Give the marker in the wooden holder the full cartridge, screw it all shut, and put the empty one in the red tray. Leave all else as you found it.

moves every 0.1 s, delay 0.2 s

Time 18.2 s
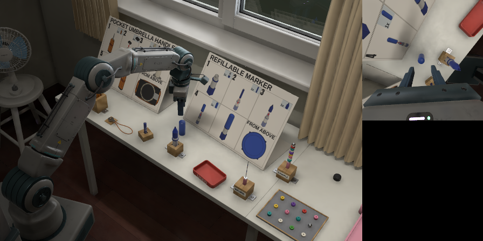C541 R501764572500600500469500405044e435685516

R491496459500555500500
R491505457500555501500
R492513463500554501494
R495526477500550500500
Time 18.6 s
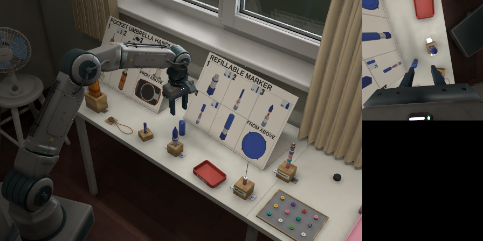C541 R499760560500600500415500447044e428677512

R498536490500543500496
R499538499500531500500
R500530500500519500500
R500517500500509500500
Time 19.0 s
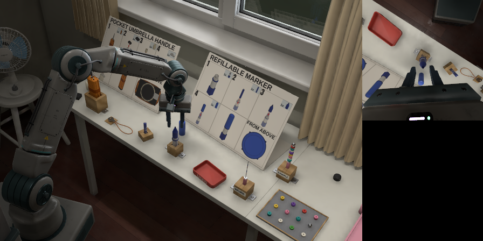C541 R496769549500600500401500515035e423676514

hold
hold
hold
R501500500500499500489
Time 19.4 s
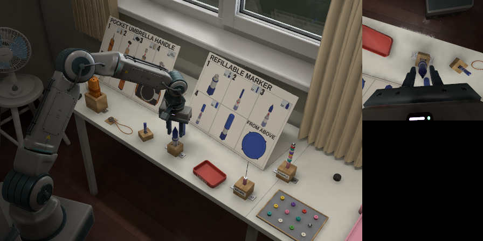C541 R496778549500600500405500532035e424679517

hold
hold
hold
R500500500500487500492
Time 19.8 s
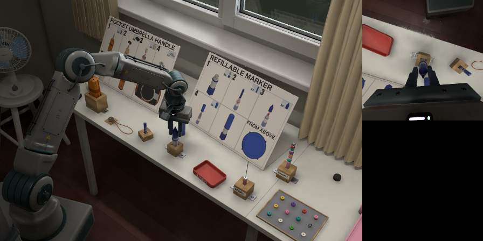C541 R496778549500600500405500532024e424679517

R500500500500463499500
R500500500500444499494
R500500500499437500500
R501500500499437500500
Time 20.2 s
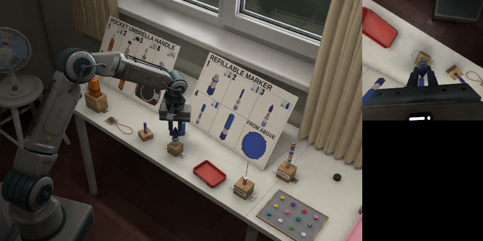C541 R496778549500600500400500499020e425678515

R501500500500437499500
R502500500500437499500
R502500501500436499500
R502500501500436499500
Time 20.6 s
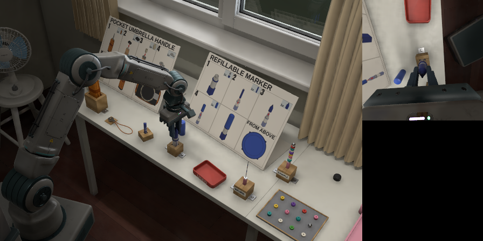C541 R496778549500600500447500415020e431675508

R502500501500437499500
R502500502500437500500
R502500502500437500500
R502500502501437499500
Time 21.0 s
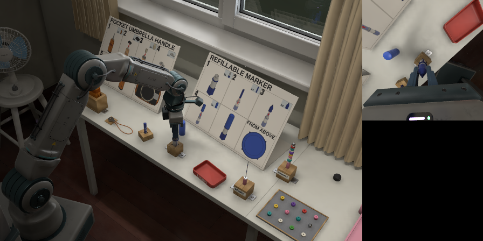C541 R496778549499600499534499406020e436674502

R502500502501436499500
R502500502500436499500
R502500502500437499500
R501500502500437499500
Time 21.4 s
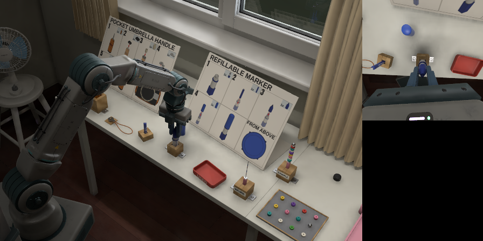C541 R496777549499600500595501468020e441674496

R501500502500436499500
R501500502500436499500
R501500502500437499500
R501500502501437499500e515504484
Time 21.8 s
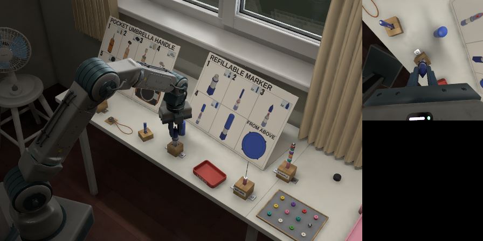C541 R496777549499600499590501544020e445675493

R501500502501437499500
R501500502501450499500
R500501502501474499500
R500501502501505499510
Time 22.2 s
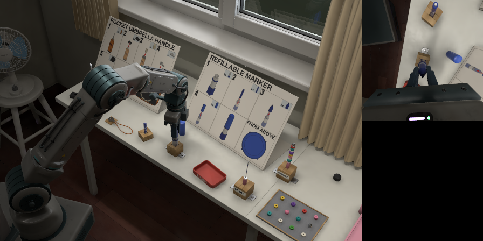C541 R496777549499600499517501599020e451677486

R500501502501536500500
R500500501501556500500
R500499500501563500500
R500499500500563500500
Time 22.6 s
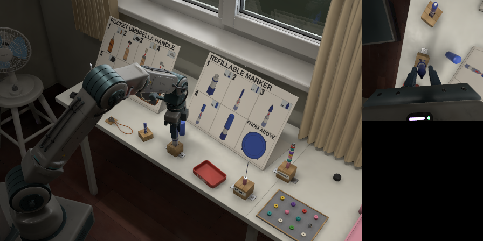C541 R496777550500600500552500586030e449676488

R500500500500563500500
R500499500500563500500
R500500500500563500500
R500500500500562500500
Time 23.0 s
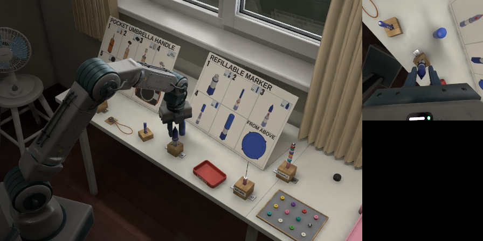C541 R496777549500600500597500524030e445675492

R500500500500562500500
R499499500501563500500
R500500500501563500500
R500500500500563500500
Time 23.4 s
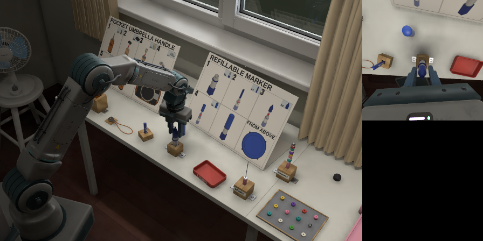C541 R496777549500600500579500439030e440674498

R500500500500563500500
R499500500500563500500
R500500499501563500500
R500500500501563500500
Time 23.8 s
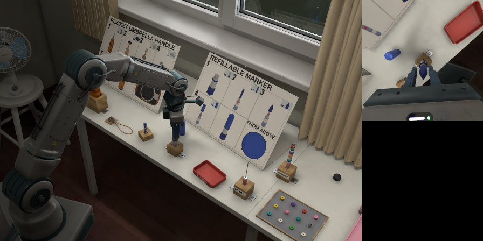C541 R496777549500600500490500400030e433675505

R500500500500562500500
R500500500500562500500
R500500500501563500500
R500500500501563500500
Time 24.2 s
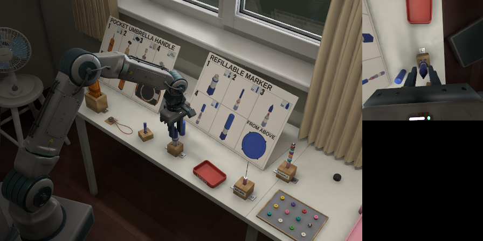C541 R496777549500600500423500436030e430676510

R500500500500563500500
R500501500500549500500
R500500500500526500500
hold
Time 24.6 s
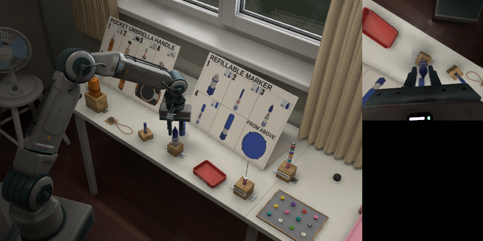C541 R496777549500600500402500520030e425679516

hold
hold
R500500500500474500487
R500500500500450500500
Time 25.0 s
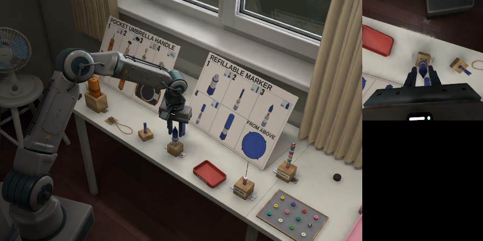C541 R496777549500600500405500532030e424680518

R500499500500438500500
R501499500500437500494
R501499500500437500500
R502499500500437499500
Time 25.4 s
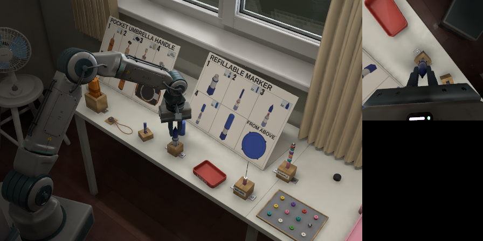C541 R496777549500600500406500466020e427677514

R502499500500437499500
R503499500500437499500
R503499501500437499500
R503499501501437499500
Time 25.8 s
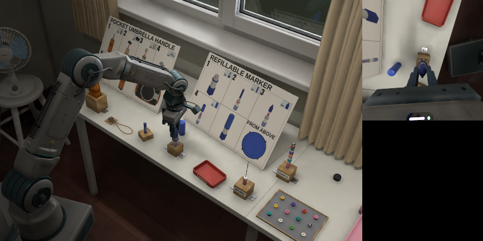C541 R495777549499600499468499405020e432675508

R502500502501437499500
R502500502501437499500e513498483
R502500502501437499500
R502500502501437499500
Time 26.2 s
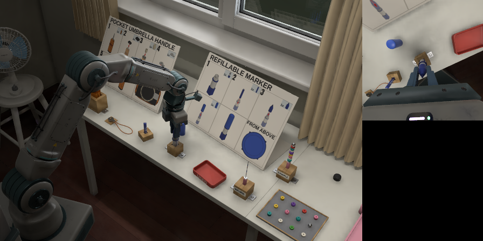C541 R496777549499600499554500416020e436674502

R502500502500437499500
R502500502500437499500
R502500502500437499500
R502500502501437499500
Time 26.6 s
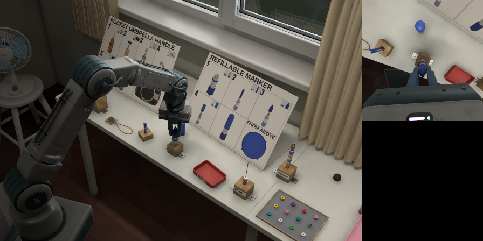C541 R496777549499600499600501501020e443674494

R501500502501437499500
R501500502500437499500
R501500502500437499500
R501500502501441499500
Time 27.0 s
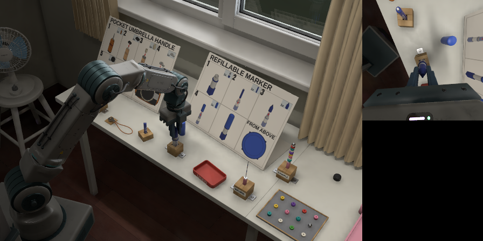C541 R496777549499600499562501579020e448676489

R500500502501462499500
R500500502501489499510
R500500502501522499500
R500500500501548500500
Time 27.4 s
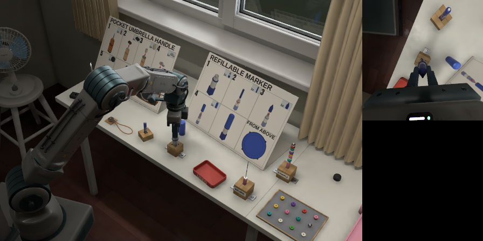C541 R496777549500600499511501599025e451677486

R500500500501561500500
R500500500501563500500
R500500500500563500500
R500500500500563500500
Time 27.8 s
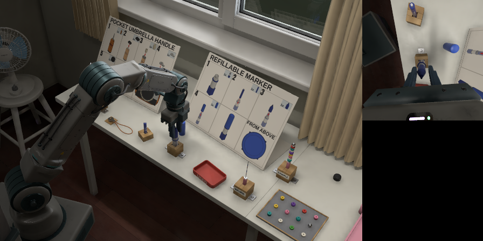C541 R496777550500600500577500564030e446675490

R500500500500563500500
R500500500500562500500
R500500500500562500500
R500500500501563500500
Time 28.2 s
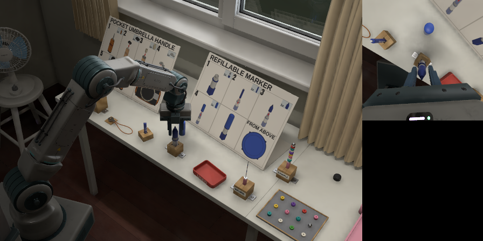C541 R496777549500600500600500490030e442674495

R500499500501563500500
R500499499500563500500
R500500500500563500500
R499500500500563500500
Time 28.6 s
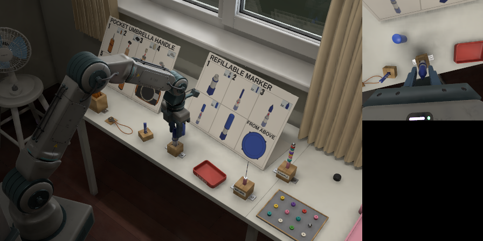C541 R496777549500600500555500416030e437674500

R499500500501563500500e491502511
R500500500501563500500
R501500500501563500500
R500500500500562500500
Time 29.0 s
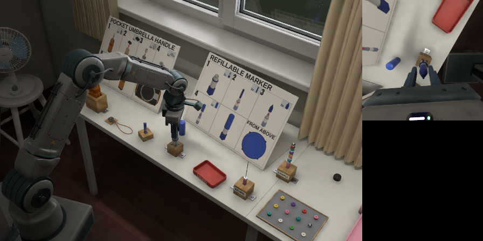C541 R496777549500600500468500405030e433675506

R500500500500562500500
R500500500501563500500
R500500500501563500500
R500500500500559500500
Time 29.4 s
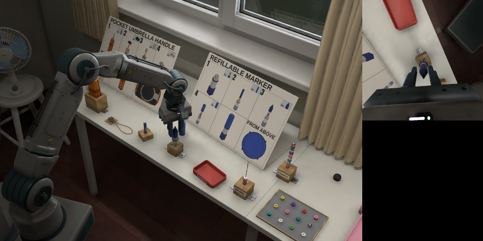C541 R496777549500600500403500476030e427677513

R500500500500538500500
R500500500500515500500
hold
hold
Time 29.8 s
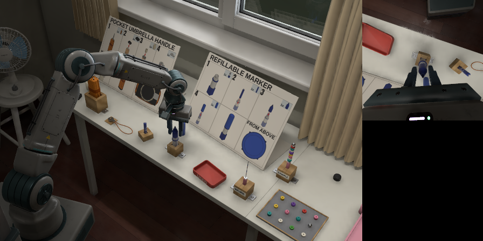C541 R496777550500600500405500532030e424679517

R500500500500475500487
R500500500500450500500
R500499500500437500500
R501500500500437500494
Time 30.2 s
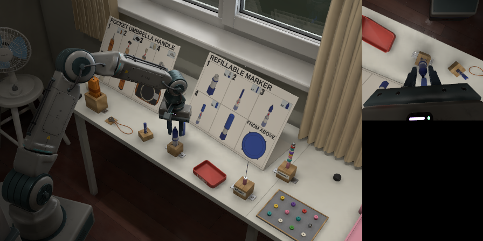C541 R496777549500600500400500499020e426678515

R501500500500437499500
R502500500500437499500
R502500500500437499500
R502500500500437499500
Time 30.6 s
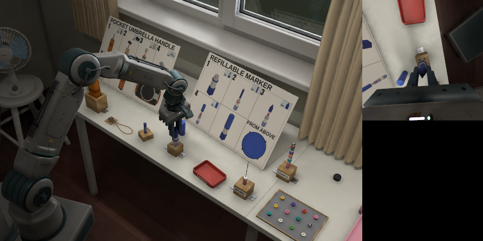C541 R496777549499600500439500421020e431676508

R502500501500437499500
R502500501500437499500
R502500502500437499500
R502500502501437499500
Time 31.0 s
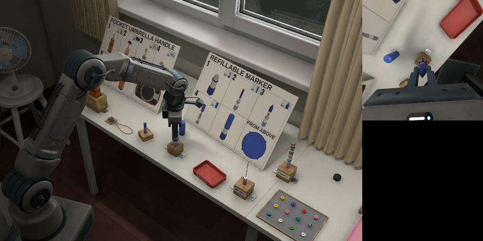C541 R496777549499600499523500403020e435674503

R502500502501437499500
R502500502500437499500
R502500502500437499500
R502500502500437499500
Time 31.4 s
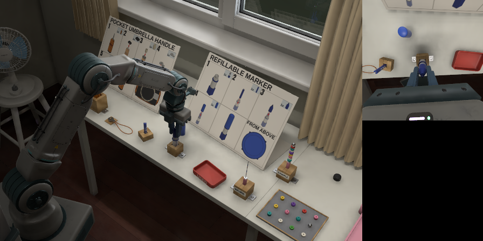C541 R496777549499600500590501457020e440674497

R502500502500437499500
R501500502500437499500
R501500502500437499500
R501500502500437499500
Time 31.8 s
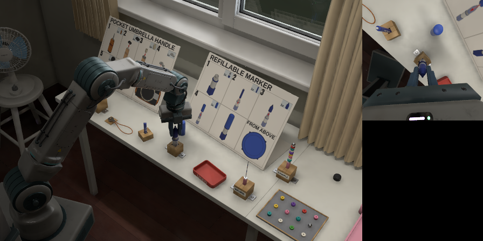C541 R496777549499600499590501544020e445675492

R501500502501437499500e515505484
R501501502501441499500
R500501502501461499500
R500501502501488499510
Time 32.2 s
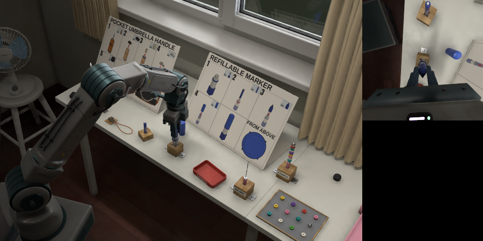C541 R496777549499600499523501597020e451677486

R500501502501522499500
R500500501501548500500
R499499500501561500500
R500500500501563500500
